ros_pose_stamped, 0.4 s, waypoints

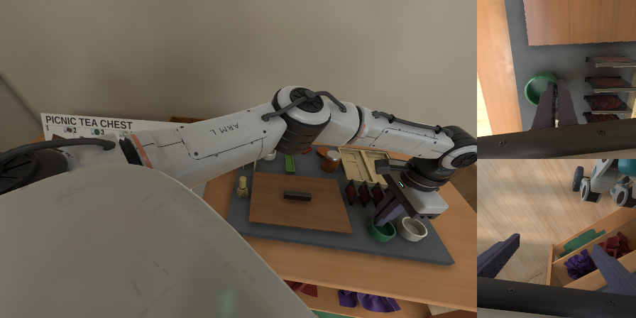R 250 -351 302, 0 0 -100, 0 100 0, 128. L 584 9 51, 0 0 -100, 68 74 0, 5. Base. Head 49 44. Camera 124 62 532, 47 54 -69, 75 -66 0
right_pose: {position: {x: 0.2504, y: -0.3505, z: 0.3022}, orientation: {x: 0.001, y: 1.000, z: 0.000, w: 0.000}}
right_gripper: {position: 0.1280}
left_pose: {position: {x: 0.5841, y: 0.0091, z: 0.0506}, orientation: {x: 0.363, y: 0.932, z: 0.000, w: 0.002}}
left_gripper: {position: 0.0051}
base: {forward: 0.0000, left: 0.0000, turn_left: 0.000}
head: {pan: 0.855, tilt: 0.766}

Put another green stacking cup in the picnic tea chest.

left_pose: {position: {x: 0.5837, y: 0.0112, z: 0.1089}, orientation: {x: 0.362, y: 0.932, z: 0.000, w: 0.003}}
left_gripper: {position: 0.0000}
base: {forward: -0.0001, left: 0.0000, turn_left: 0.000}
